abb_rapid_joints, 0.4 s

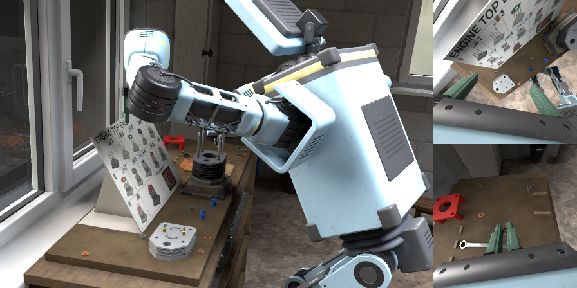R joints 126 30 -125 92 -128 81 127, 624 -301 94, 45 -56 -70, -78 -63 0, 10. L joints 147 64 -94 112 -71 104 19, 439 328 341, -1 0 -100, -51 -86 1, 110. Torso joints 362. Base. Camera -434 1259 665, 54 -79 -29, -81 -58 7
T_ROB_R: MoveAbsJ [126.1,29.8,-125.2,92.4,-128.2,80.9,126.8], vmax, fine, tool0;
T_ROB_R: g_MoveTo 10.4;
T_ROB_L: MoveAbsJ [147.4,63.6,-94.4,111.7,-70.7,104.0,19.5], vmax, fine, tool0;
T_ROB_L: g_MoveTo 110.0;
Set_torso [362.4];
Set_base [0.0,0.0,0.0];

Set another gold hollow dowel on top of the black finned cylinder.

T_ROB_R: MoveAbsJ [136.1,40.8,-126.4,118.8,-141.0,70.5,110.9], vmax, fine, tool0;
T_ROB_R: g_MoveTo 0.0;
T_ROB_L: MoveAbsJ [146.7,63.7,-94.3,111.9,-71.1,103.7,19.5], vmax, fine, tool0;
Set_torso [366.0];
